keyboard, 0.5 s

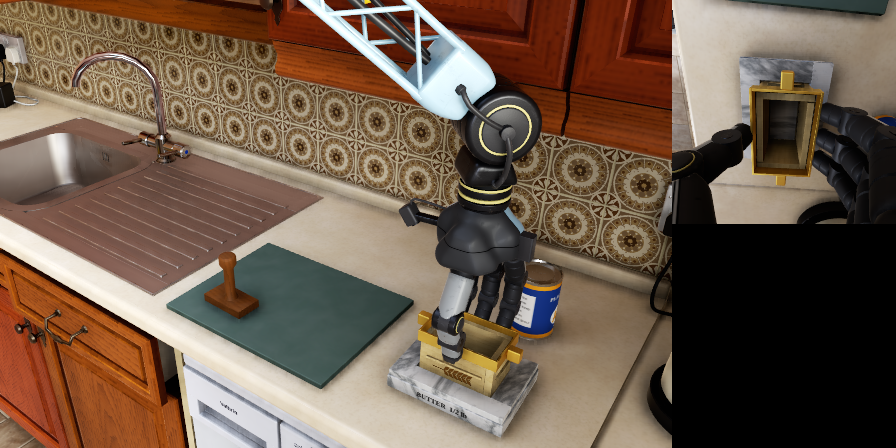R 168 504 658, 0 100 0, 57 0 82, 66, tips 0 -46 176, 30 44 178, 0 44 178, -30 43 178. Camera 1428, 0 48 88, 100 0 0

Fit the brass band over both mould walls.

> f16 x15
